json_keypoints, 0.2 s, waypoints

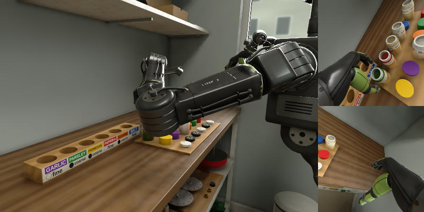R 453 -368 255, 0 -1 -100, 100 0 0, 96, tips 15 -12 123, 21 106 124, 4 106 125, -13 107 122, -28 104 102. L 511 230 123, 0 0 -100, -93 36 0, 68, tips 15 -5 124, 24 -89 125, 6 -89 125, -10 -40 66, -21 -39 60. Base. Camera -132 811 333, 69 -69 -21, -70 -71 2
{"right": {"points": [453.2, -367.7, 375.5, 394.8, -368.5, 255.7, 510.8, -368.3, 255.3], "thumb": [15.0, -12.0, 123.1], "index": [21.1, 105.6, 124.2], "middle": [4.0, 106.3, 125.3], "ring": [-12.5, 106.7, 121.6], "little": [-28.1, 104.4, 102.2]}, "left": {"points": [510.9, 229.8, 242.8, 469.6, 245.3, 122.7, 552.3, 213.9, 122.8], "thumb": [15.0, -5.3, 124.3], "index": [23.6, -88.6, 125.3], "middle": [5.9, -89.0, 125.3], "ring": [-10.1, -39.8, 65.7], "little": [-21.4, -39.1, 59.6]}, "base": [0.0, 0.0, 0.000]}

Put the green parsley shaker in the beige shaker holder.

{"right": {"points": [453.3, -367.5, 375.6, 394.8, -368.4, 255.8, 510.8, -368.3, 255.4]}, "left": {"points": [512.1, 228.7, 233.3, 475.1, 242.7, 113.3, 549.3, 214.5, 113.4], "thumb": [15.0, -10.3, 124.3], "index": [23.6, -83.6, 125.3], "middle": [5.9, -84.0, 125.3], "ring": [-10.1, -39.9, 65.7], "little": [-21.0, -39.1, 60.3]}}
